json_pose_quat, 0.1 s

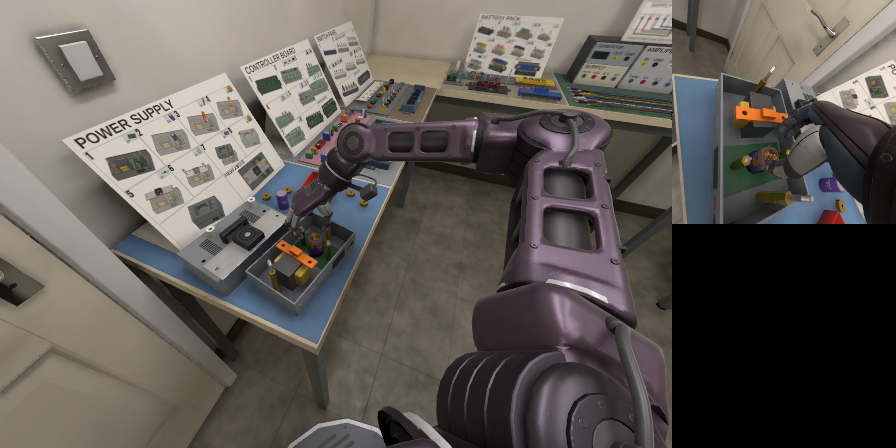R 458 -187 90, 0 1 -100, 26 97 1, 39, tips 13 14 104, 19 65 105, 5 65 105, -8 34 55, -18 32 50. Base. Head -31 46. Camera 120 -44 482, 60 -36 -72, -51 -86 0
{"arm": {"position": [0.458, -0.187, 0.090], "rotation": [0.002, -0.132, -0.991, -0.003], "gripper": 0.039, "thumb": [0.013, 0.014, 0.104], "index": [0.019, 0.065, 0.105], "middle": [0.005, 0.065, 0.105], "ring": [-0.008, 0.034, 0.055], "little": [-0.018, 0.032, 0.050]}, "base": [0.000, 0.000, 0.000], "head": [-0.538, 0.798]}

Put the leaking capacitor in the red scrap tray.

{"arm": {"position": [0.461, -0.193, 0.082], "rotation": [-0.001, -0.173, -0.985, 0.000], "ring": [-0.008, 0.034, 0.056], "little": [-0.017, 0.032, 0.049]}}
